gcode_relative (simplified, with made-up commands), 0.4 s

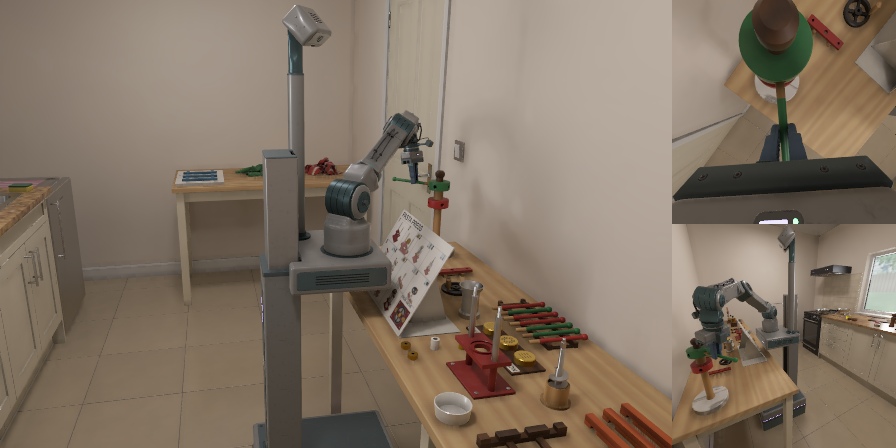R 456 525 291, 9 -20 -97, -72 -69 8, 11. Base. Camera -287 -1566 760, 19 94 -29, 98 -19 1

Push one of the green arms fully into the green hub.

G91 G1 X0.7 Y-1.4 Z-0.4 A15.0 B-15.3 C-2.2 S0.0
